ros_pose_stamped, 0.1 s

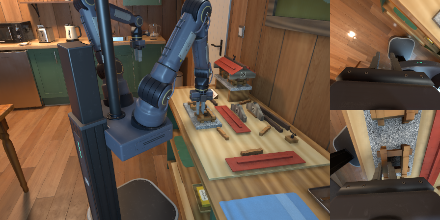R 379 -161 76, 0 0 -100, 87 -49 0, 15. L 316 327 283, 0 0 -100, 0 -100 0, 29. Base. Camera -418 -873 610, 55 71 -44, 78 -62 -1
right_pose: {position: {x: 0.3795, y: -0.1609, z: 0.0764}, orientation: {x: 0.864, y: 0.503, z: -0.001, w: 0.001}}
right_gripper: {position: 0.0151}
left_pose: {position: {x: 0.3161, y: 0.3273, z: 0.2829}, orientation: {x: 1.000, y: -0.001, z: 0.001, w: 0.000}}
left_gripper: {position: 0.0290}
base: {forward: 0.0000, left: 0.0000, turn_left: 0.000}

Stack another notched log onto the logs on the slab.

right_pose: {position: {x: 0.3784, y: -0.1604, z: 0.0689}, orientation: {x: 0.865, y: 0.503, z: -0.002, w: 0.001}}
right_gripper: {position: 0.0001}
left_pose: {position: {x: 0.3162, y: 0.3274, z: 0.2828}, orientation: {x: 1.000, y: -0.001, z: 0.001, w: 0.000}}
